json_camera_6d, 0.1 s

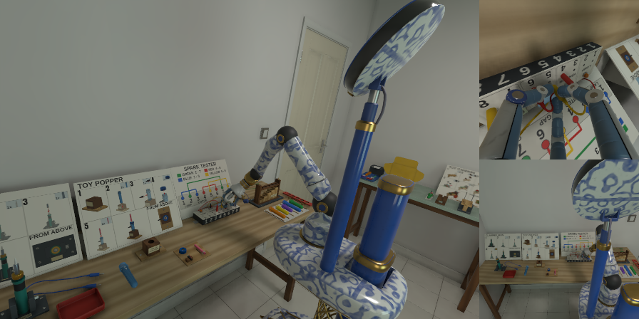R -92 246 1374, -74 67 8, -66 -68 -32, 11, tips 0 -19 147, 10 0 142, -11 2 143. Base. Camera 711, 13 -95 -29
{"arm": {"position": [-0.092, 0.246, 1.374], "rotation": [0.154, 0.289, -0.945, -0.656, -0.685, -0.317], "gripper": 0.011, "thumb": [0.000, -0.019, 0.147], "index": [0.010, 0.000, 0.142], "middle": [-0.011, 0.002, 0.143]}, "base": [0.000, 0.000, 0.000]}

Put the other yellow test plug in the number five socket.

{"arm": {"position": [-0.093, 0.248, 1.376], "rotation": [0.154, 0.289, -0.945, -0.656, -0.685, -0.317], "gripper": 0.000, "thumb": [0.000, -0.019, 0.147], "index": [-0.005, 0.000, 0.135], "middle": [0.005, -0.001, 0.135]}, "base": [0.000, 0.000, 0.000]}
